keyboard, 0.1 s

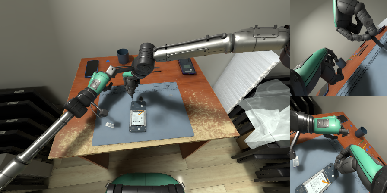R -63 414 335, -1 98 -21, -50 17 85, 0, tips 17 37 124, 21 50 122, 4 48 119, -9 33 67, -19 34 62. L -160 433 430, 24 63 73, -37 76 -53, 10, tips 17 -29 107, 18 -65 108, 7 -44 74, -10 -41 65, -21 -40 59. Base. Head 0 44. Camera 1257, 0 80 60, 100 0 0

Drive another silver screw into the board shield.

L> x1
